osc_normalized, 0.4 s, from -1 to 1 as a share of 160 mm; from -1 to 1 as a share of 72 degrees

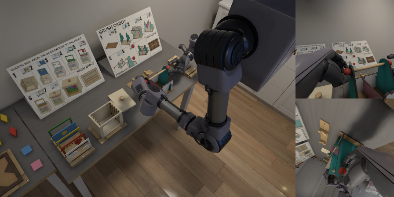R 397 -78 959, 10 93 34, -16 36 -92, 29, tips 14 25 124, 23 70 125, 5 69 125, -12 41 59, -27 39 54. L 403 109 962, 39 -62 -68, -87 0 -50, 15, tips 15 -32 124, 22 -64 125, 5 -60 125, -12 -43 56, -28 -40 51. Base. Camera -137 674 1828, 41 -46 -79, -70 -72 5

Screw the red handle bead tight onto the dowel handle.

[0.010, -0.005, -0.006, -0.026, -0.662, -0.004, 0.38, 0.000, 0.000, 0.000, 0.000, 0.000, 0.000, 0.000, 0.000, 0.000, 0.002, -0.012, 0.034, 0.002, -0.009, 0.025, 0.000, 0.000, 0.000, 0.000, 0.000, 0.000, 0.99, 0.000, 0.000, 0.000, 0.000, 0.000, 0.000, 0.000, 0.000, 0.000, 0.000, 0.000, 0.000, 0.000, 0.000, 0.000, 0.000, 0.000, 0.000]
